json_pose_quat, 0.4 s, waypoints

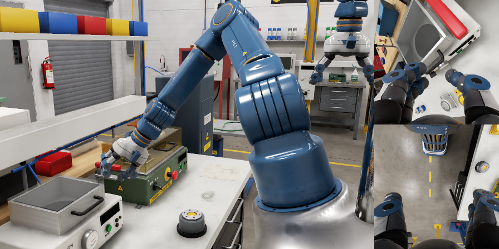R 376 43 1385, 0 0 -100, 0 100 0, 115, tips 0 -72 116, 15 70 117, -15 70 117. L 181 627 1106, -25 55 -79, 67 -49 -55, 28, tips 0 26 116, 15 -25 117, -15 -25 117. Camera -570 101 1476, 90 36 -25, 37 -93 0
{"right": {"position": [0.376, 0.043, 1.385], "rotation": [0.000, -0.001, -1.000, 0.000], "gripper": 0.115, "thumb": [0.000, -0.072, 0.116], "index": [0.015, 0.070, 0.117], "middle": [-0.015, 0.070, 0.117]}, "left": {"position": [0.181, 0.627, 1.106], "rotation": [0.320, -0.864, -0.387, -0.001], "gripper": 0.028, "thumb": [0.000, 0.026, 0.116], "index": [0.015, -0.025, 0.117], "middle": [-0.015, -0.025, 0.117]}}

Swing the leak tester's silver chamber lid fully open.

{"left": {"position": [0.142, 0.620, 1.065], "rotation": [0.453, -0.869, -0.199, -0.001], "gripper": 0.029, "thumb": [0.000, 0.026, 0.115]}}
